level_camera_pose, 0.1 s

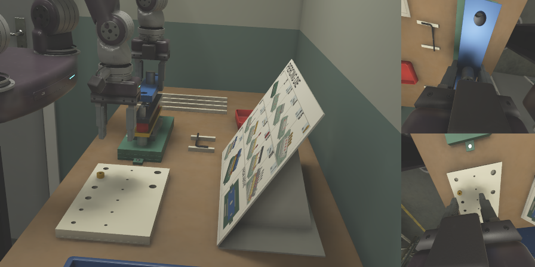R -163 361 910, 0 100 1, 100 0 -7, 51. L -118 324 1176, -1 100 0, -100 -1 6, 48. Base. Camera 482, 2 36 93, 100 -5 0
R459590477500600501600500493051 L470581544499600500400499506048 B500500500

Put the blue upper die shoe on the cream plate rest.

R459590478500600500600500493051 L473578556499600500400499506038
